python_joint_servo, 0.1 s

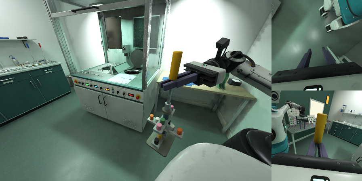R joints 98 127 -74 120 -17 75 -61, 277 -338 1235, 49 83 -27, 86 -51 -1, 12. L joints 131 50 -111 125 -62 85 -37, 339 188 1072, 0 0 -100, -96 28 0, 48. Torso joints 385. Base. Head -43 30. Camera 137 -64 1380, 64 -59 -50, -68 -73 0
right.servo_j([1.704, 2.223, -1.285, 2.096, -0.291, 1.306, -1.071])
right.gripper.move(0.012)
left.servo_j([2.286, 0.864, -1.933, 2.181, -1.087, 1.487, -0.638])
left.gripper.move(0.048)
torso.move(0.385)
base.move(0.000, 0.000, 0.000)
head.move(-0.750, 0.518)

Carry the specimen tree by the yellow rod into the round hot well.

right.servo_j([1.698, 2.218, -1.258, 2.094, -0.287, 1.309, -1.054])
right.gripper.move(0.000)
left.servo_j([2.284, 0.871, -1.935, 2.183, -1.090, 1.486, -0.641])
torso.move(0.386)
base.move(0.036, 0.000, -0.002)
